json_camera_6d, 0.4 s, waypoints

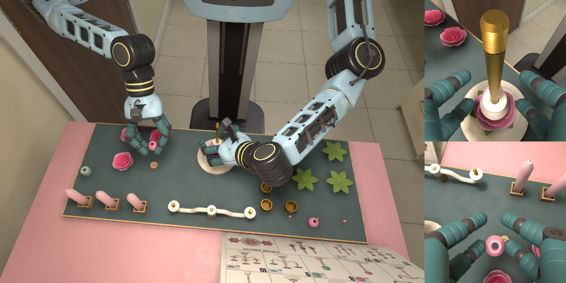R -149 13 621, 6 89 45, -99 9 -5, 13, tips 19 -16 130, 19 13 129, -19 18 131, -19 -18 131. L 9 1 690, -49 -20 85, 77 -57 31, 52, tips 19 34 131, 19 -34 131, -19 -33 131, -19 33 131. Base. Camera 696, -1 -48 -87
{"right": {"position": [-0.149, 0.013, 0.621], "rotation": [0.082, 0.448, -0.890, -0.995, 0.089, -0.047], "gripper": 0.013, "thumb": [0.019, -0.016, 0.130], "index": [0.019, 0.013, 0.129], "middle": [-0.019, 0.018, 0.131], "ring": [-0.019, -0.018, 0.131]}, "left": {"position": [0.009, 0.001, 0.690], "rotation": [-0.420, -0.800, -0.428, 0.765, -0.566, 0.307], "gripper": 0.052, "thumb": [0.019, 0.034, 0.131], "index": [0.019, -0.034, 0.131], "middle": [-0.019, -0.033, 0.131], "ring": [-0.019, 0.033, 0.131]}, "base": [0.000, 0.000, 0.000]}

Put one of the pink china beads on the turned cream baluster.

{"right": {"position": [-0.038, -0.068, 0.580], "rotation": [0.028, 0.457, -0.889, -0.999, 0.034, -0.014], "gripper": 0.013, "thumb": [0.019, -0.016, 0.130], "index": [0.019, 0.014, 0.129], "middle": [-0.019, 0.014, 0.129], "ring": [-0.019, -0.014, 0.129]}, "left": {"position": [0.061, 0.038, 0.644], "rotation": [-0.474, -0.757, -0.449, 0.688, -0.637, 0.348], "gripper": 0.043, "thumb": [0.019, 0.029, 0.131], "index": [0.019, -0.029, 0.131], "middle": [-0.019, -0.028, 0.131], "ring": [-0.019, 0.028, 0.131]}, "base": [0.000, 0.000, 0.000]}
